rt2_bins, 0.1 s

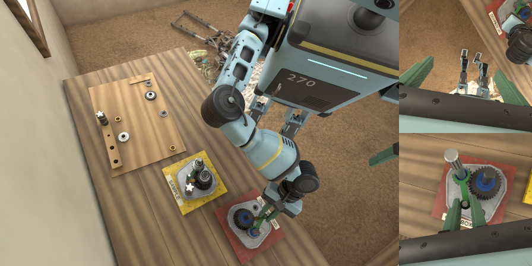R 533 -11 875, 48 -13 -87, -26 -97 0, 17. L 395 177 1181, 0 0 -100, 0 -100 0, 110. Base. Camera 724 -252 1624, -47 -9 -88, -34 93 9

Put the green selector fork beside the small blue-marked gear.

0 128 128 126 128 128 130 255 128 128 128 128 128 128 0 128 128 128
